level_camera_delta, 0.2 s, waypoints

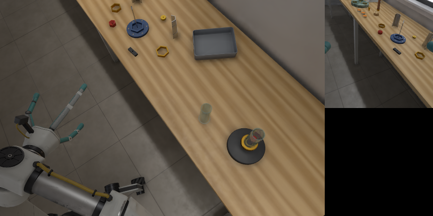R -371 613 285, 2 50 87, 93 30 -20, 175, tips 0 -96 200, 83 48 200, -83 48 200. Base. Camera 881, -10 92 38, 99 11 0

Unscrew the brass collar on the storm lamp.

R499500501500500500500 B544541500
